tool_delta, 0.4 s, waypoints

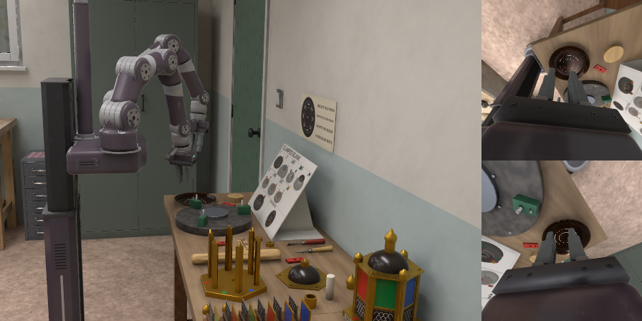R -211 523 1977, 6 98 19, -95 0 31, 27. L -188 437 2195, -6 98 -19, 96 1 -29, 27. Base. Camera 1470, 1 22 98, 100 -3 0

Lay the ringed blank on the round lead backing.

R502500506500500500500 L537541588500500501500 B500500500
